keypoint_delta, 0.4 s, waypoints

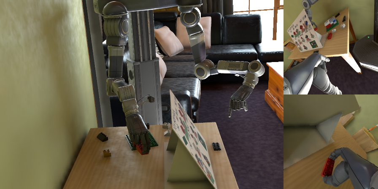R -51 695 1361, 0 100 0, 35 0 -94, 57, tips 15 11 124, 24 83 125, 7 83 125, -10 43 56, -22 42 51. L 434 713 1708, 0 100 0, 85 0 53, 71, tips 15 12 123, 15 -104 124, 6 -43 74, -10 -40 66, -21 -39 60. Base. Camera 777, -2 32 95, 100 8 0

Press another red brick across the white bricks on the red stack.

R500500500505501485494501513t504535492i499480497m499482496r500500500l501499501 L500500499495500498503500503t500500500i500499500m500500500r500500500l500500500 B496506483
